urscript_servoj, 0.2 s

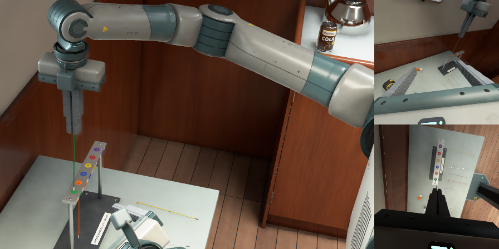R joints 95 25 -80 69 -91 103 134, 733 -190 397, 0 0 -100, -100 0 0, 3. L joints 37 31 -18 137 -127 86 37, 589 114 399, 64 -60 -49, -50 -80 33, 128. Torso joints 866. Camera 329 855 1215, 12 -80 -58, -98 -20 8
servoj([1.6572, 0.4436, -1.3921, 1.2090, -1.5802, 1.7992, 2.3390]) # right
rq_move(250) # right
servoj([0.6388, 0.5329, -0.3117, 2.3965, -2.2238, 1.5046, 0.6542]) # left
rq_move(0) # left
set_torso([0.866])

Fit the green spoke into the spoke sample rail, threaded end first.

servoj([1.6504, 0.4452, -1.3941, 1.2140, -1.5838, 1.7924, 2.3413]) # right
rq_move(247) # right
